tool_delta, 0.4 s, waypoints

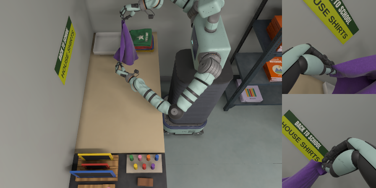R -110 780 978, -56 83 -5, -83 -56 -7, 0, tips 13 35 102, 18 45 104, 3 45 104. L -154 1036 864, -14 -8 99, 99 0 14, 0, tips 12 -38 105, 20 -40 105, 6 -41 106. Base. Camera 2129, -1 86 52, 100 1 0

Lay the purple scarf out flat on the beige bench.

R492496505502501500500t502514494i499489495m500496498 L513500481477494499500t502477489i495515493m498509495 B500500500
